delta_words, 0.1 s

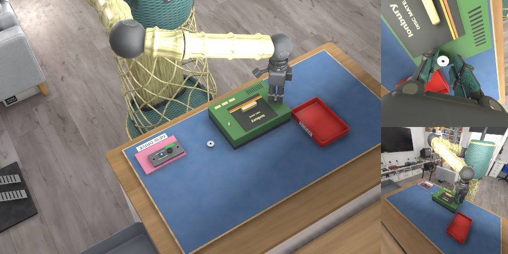R 184 1326 1156, 0 100 0, 20 0 98, 35. Camera 1429, -7 79 61, 100 9 0

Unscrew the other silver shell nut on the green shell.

R near 1 cw 25
